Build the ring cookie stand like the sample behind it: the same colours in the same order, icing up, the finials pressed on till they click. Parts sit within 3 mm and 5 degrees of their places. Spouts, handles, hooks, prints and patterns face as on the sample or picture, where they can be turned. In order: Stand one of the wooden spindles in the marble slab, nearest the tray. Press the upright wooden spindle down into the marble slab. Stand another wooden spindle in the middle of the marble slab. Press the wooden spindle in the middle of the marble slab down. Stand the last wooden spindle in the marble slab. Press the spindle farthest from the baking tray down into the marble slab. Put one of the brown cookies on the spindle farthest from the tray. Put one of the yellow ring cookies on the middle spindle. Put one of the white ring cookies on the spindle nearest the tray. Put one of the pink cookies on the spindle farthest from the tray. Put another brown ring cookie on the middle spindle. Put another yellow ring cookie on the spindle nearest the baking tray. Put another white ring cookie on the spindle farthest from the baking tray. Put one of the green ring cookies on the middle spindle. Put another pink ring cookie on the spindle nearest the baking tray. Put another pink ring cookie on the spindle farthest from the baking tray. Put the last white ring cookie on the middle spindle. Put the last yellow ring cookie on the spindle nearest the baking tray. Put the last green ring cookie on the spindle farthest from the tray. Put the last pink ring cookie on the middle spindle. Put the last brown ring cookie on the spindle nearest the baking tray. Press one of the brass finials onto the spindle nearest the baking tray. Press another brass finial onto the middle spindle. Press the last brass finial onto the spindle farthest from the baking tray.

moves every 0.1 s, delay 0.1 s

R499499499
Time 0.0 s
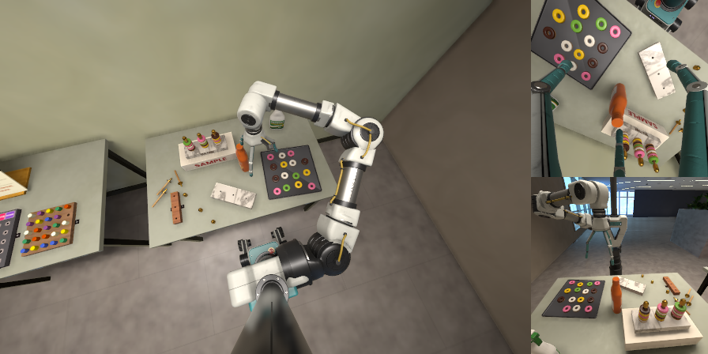C569 R489681348500600500404500471175t500404700i583548700m417548700e576620332

B500500501
B500500505
B500500511
R499499498 B500500517
B500500523
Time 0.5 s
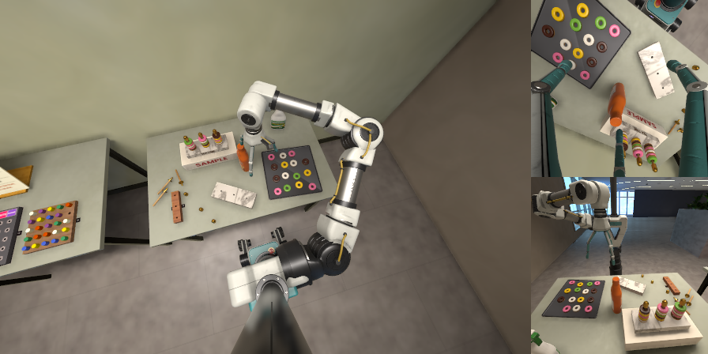C569 R489681348500600500404500471175t500404700i583548700m417548700e575620332

B500500528
B500500533
B499500539
B499500544
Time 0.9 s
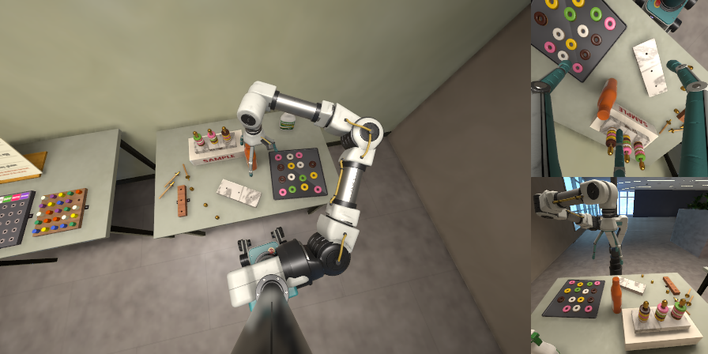C569 R489681348500600500404500471175t500404700i583548700m417548700e575620332

B499499549
B500499554
B500500559
B500500563
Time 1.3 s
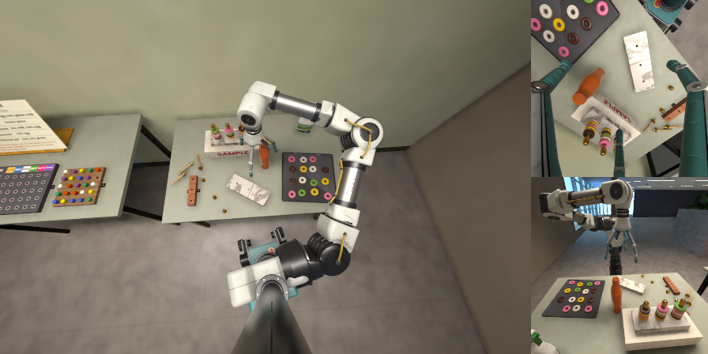C569 R489681348500600500404500471175t500404700i583548700m417548700e576620332

B499500567
B499500571
B499500574
B500499577
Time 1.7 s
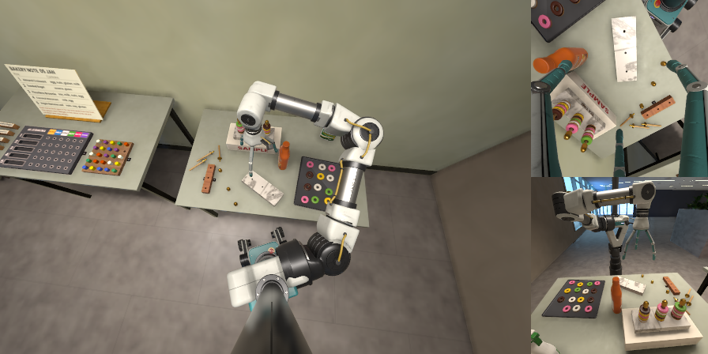C569 R489681348500600500404500471175t500404700i583548700m417548700e572620333

B500499580
B499499583
B499500586
B499500588
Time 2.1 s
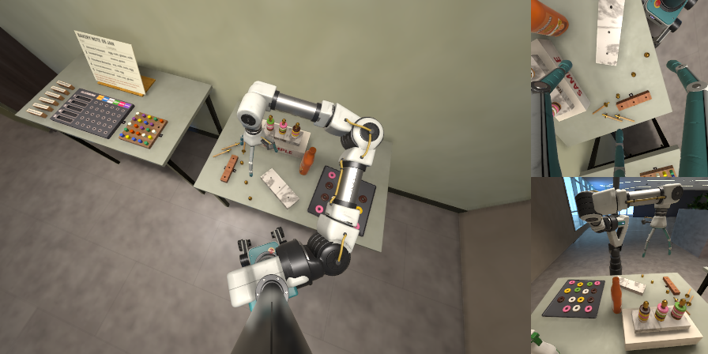C569 R489681348500600500404500471175t500404700i583548700m417548700e575620331

B500500589
B499499590
B499499591
B499500592
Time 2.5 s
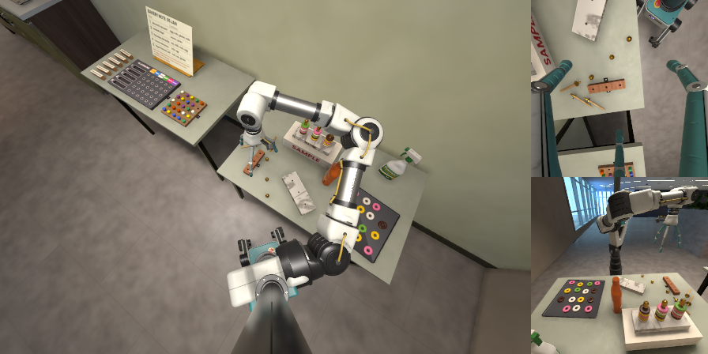C569 R489681348500600500404500471175t500404700i583548700m417548700e575620331

B500500592
B499500592
B499499592
B499499591
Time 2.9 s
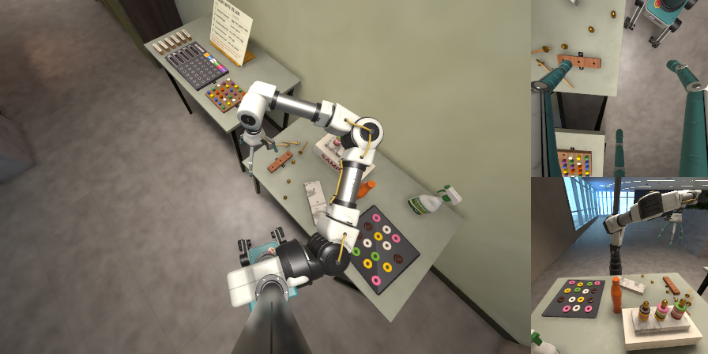C569 R489682348500600500404500471175t500404700i583548700m417548700e575620331

B500499589
B499500587
B499500586
B499500584
